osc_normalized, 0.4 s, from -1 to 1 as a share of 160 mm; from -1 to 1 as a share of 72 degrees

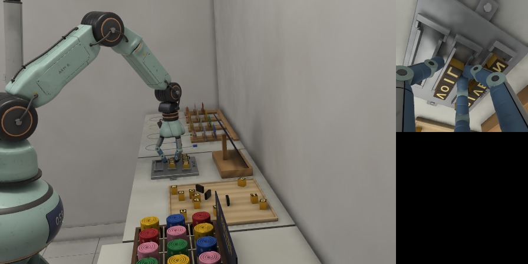R 410 361 837, 2 0 -100, 100 -3 2, 21, tips 0 -38 147, 7 4 147, -7 5 147. Base. Camera 404 -1138 1326, 6 96 -25, 99 -8 -6

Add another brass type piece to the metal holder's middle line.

[0.030, -0.013, 0.056, 0.000, 0.000, -0.007, 0.74, 0.000, 0.000, -0.006, -0.007, -0.003, -0.005, 0.006, -0.014, -0.003, 0.000, 0.000, 0.000]
